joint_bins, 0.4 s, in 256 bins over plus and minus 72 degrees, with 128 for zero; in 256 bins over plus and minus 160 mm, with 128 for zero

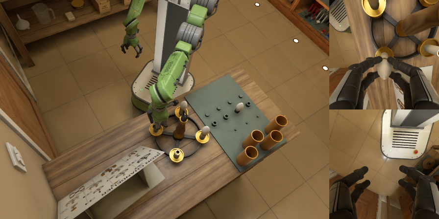R joints -9 -30 -11 105 159 75 73, 172 -185 702, 0 0 -100, -8 100 0, 70, tips 18 -43 147, 18 43 147, -18 43 147, -18 -43 147. L joints 5 43 15 38 140 119 8, 662 249 978, 0 -1 -100, 60 80 -1, 10, tips 18 14 146, 18 -12 147, -18 -12 146, -18 13 146. Torso joints 828. Base. Camera 1132 437 2029, -45 -16 -88, -46 88 8

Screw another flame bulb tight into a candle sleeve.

128 128 128 128 128 128 128 142 128 128 128 128 128 128 128 128 128 128 128 128 128 127 134 119 130 124 49 0 128 128 128 128 128 128 128 128 128 128 128 128 128 128 128 128
